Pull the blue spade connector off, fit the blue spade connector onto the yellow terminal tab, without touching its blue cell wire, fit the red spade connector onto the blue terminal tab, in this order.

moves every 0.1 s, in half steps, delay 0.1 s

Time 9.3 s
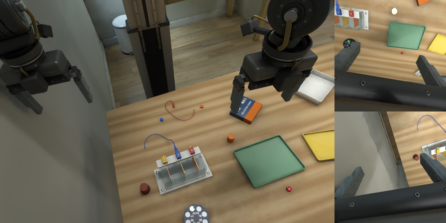C552 R429585325500600500598500521110e457468356 L542590321500600500598500521110e567496371

hold
B505500501
B517500505
B530500509
B536500510
B532500509
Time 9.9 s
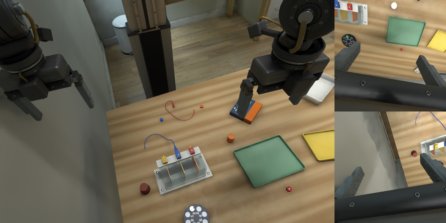C552 R432584318500600499598500522110e460468349 L545589315500600499598500522110e570496366

B518500506
hold
hold
hold
hold
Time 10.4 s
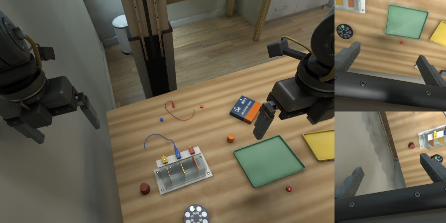C552 R437585307500600501597500523110e464467342 L550590306500600501597500524110e575496360

hold
hold
hold
hold
hold
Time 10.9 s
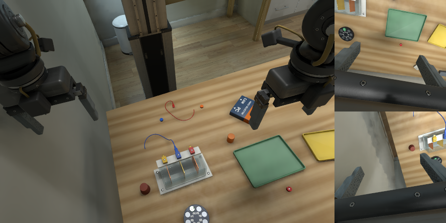C552 R436585310500600500597500523110e463468341 L549589309500600500597500524110e573496359

hold
R497494514 L497492514
R497504510e500510500 L497502510e500510500
R498522498e500522500 L500522498e500522500
R501538492e500534500 L501540492e500536500
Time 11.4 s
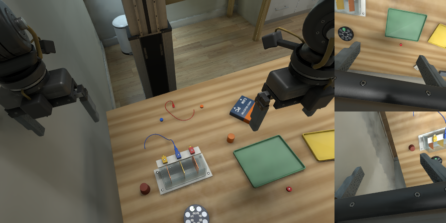C552 R436586311500600500597500523110e463471341 L549591309500600500597500524110e573499359

R503548492e500544498 L501550492e500544500
R502552500e500550498 L500554500e498548500
R499550506e500550498 L501550506e498548500
R499540506e500544500 L499538506e500542500
R498540502e500542500 L498538500e502540500
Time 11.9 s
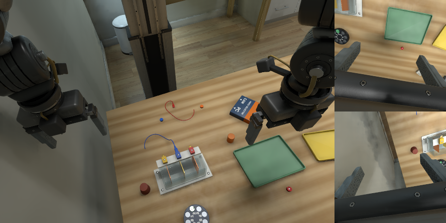C552 R436598310500600500597500523110e463480340 L549603309500600500597500524110e573508359

R500546498e500546500 L500546498e500546500
R502546498e500544500 L500546498e500546500
R502544498e500544500 L500544500e500544500
R500542502e500544500 L500542502e500542500
R498542502e500544500 L500542502e500542500
